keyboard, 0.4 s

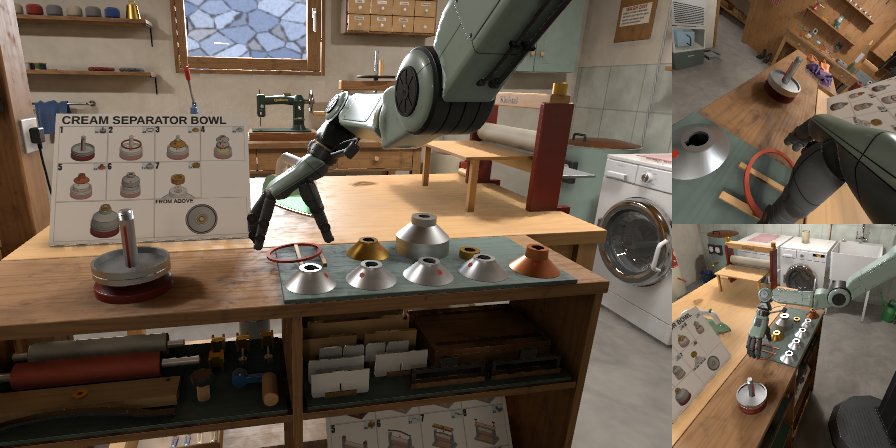R -80 293 843, 6 100 -4, -99 6 -13, 115, tips 19 -13 147, 28 125 149, 5 126 150, -16 126 145. Camera 1199, 0 30 95, 100 -2 0

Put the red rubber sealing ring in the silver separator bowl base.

> a2 f2 q2
